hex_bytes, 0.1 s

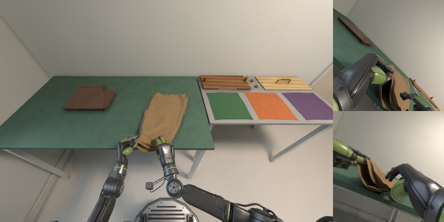R -47 610 313, -37 56 74, 3 -79 62, 39, tips 15 19 125, 23 72 126, 6 72 125, -10 40 67, -22 39 60. L -146 563 322, 71 2 71, 69 19 -70, 0, tips 13 -39 125, 23 -49 125, 7 -51 126, -10 -43 56, -22 -42 51. Base. Head 0 48. Camera 1409, 0 74 67, 100 0 0

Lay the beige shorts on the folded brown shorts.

800800800800800800B1C80081A8008007E38008007EA800800800800800800800800800800800800800FFF800800800800800800800800800800800800800800800800800800800800
